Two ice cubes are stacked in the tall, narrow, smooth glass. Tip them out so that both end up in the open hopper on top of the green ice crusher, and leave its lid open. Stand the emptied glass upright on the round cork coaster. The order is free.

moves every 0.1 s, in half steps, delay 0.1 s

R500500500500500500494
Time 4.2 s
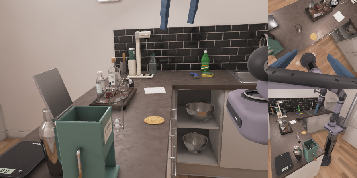C515 R541499454492595531580487559128e616457412

R493506503
R483514508500498500494
R467530514499494497500
R452546521499492497494
R441560528500490500500
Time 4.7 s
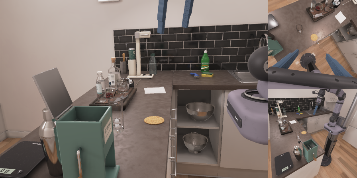C515 R536503456492595531578486561110e613456413

R440568529502488501500
R441576531503486502500
R441578531504486505500
R445580528502484508500
R449582526503482509500
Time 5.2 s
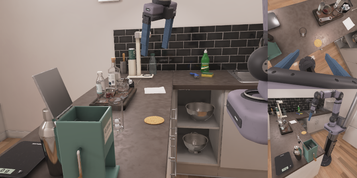C515 R518525465486594531569487571110e599455417

R453584524504482512500
R456584523506482513500
R460584521506482513500
R463584519504482515500
R466584518504482515500
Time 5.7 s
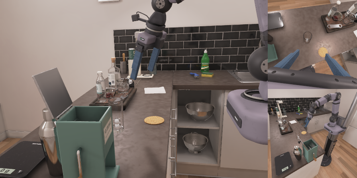C515 R506549471471591531557491581110e592456420

R467582517506482516500
R466582516506484516500
R464584514503484517500
R464578514504486515500
R466572516503490514500
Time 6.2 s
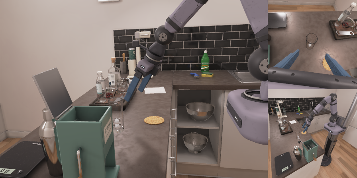C515 R496571475455584529546494589110e579460428

R469556511502492511500
R476536508500494507500
R485518504499498504500
hold
hold
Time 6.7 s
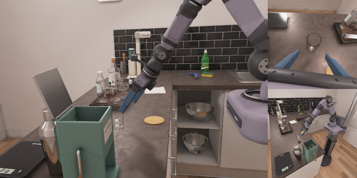C515 R491581477449581528542496591110e570464433

hold
hold
R491512503501498503500
R481526507
R468540512501498506500
R455546518500496507500
